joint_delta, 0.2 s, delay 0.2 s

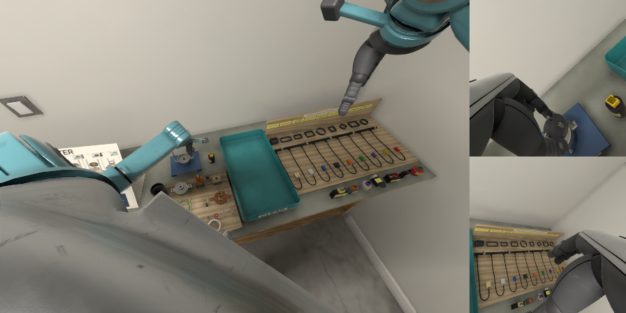R joints 90 5 -62 94 51 -112 73, 459 22 577, 0 0 -100, 100 0 0, 96, tips 15 -12 123, 21 106 124, 4 106 125. L joints -4 36 -1 96 5 -69 59, 392 483 170, 0 -1 -100, -65 -76 1, 20, tips 15 -23 124, 15 -71 125, 6 -45 65. Torso joints 591. Base. Camera 76 41 780, 51 33 -79, 55 -84 0

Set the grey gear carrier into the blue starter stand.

R500501500500500500500500 L498567562460595527434485t500493499i501508499m500500499 B500500500
